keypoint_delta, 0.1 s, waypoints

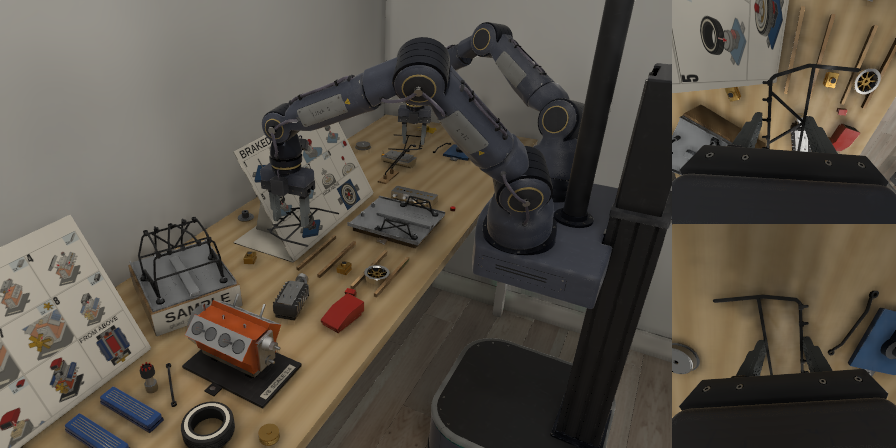R 255 721 1828, 0 100 0, 97 0 -22, 53. L -119 603 1077, 0 100 0, 90 -1 -43, 61. Base. Camera 751, -1 50 87, 100 3 0

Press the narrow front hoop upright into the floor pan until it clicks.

R508420481510499498491499502 L501500499489501506507499496 B500501500
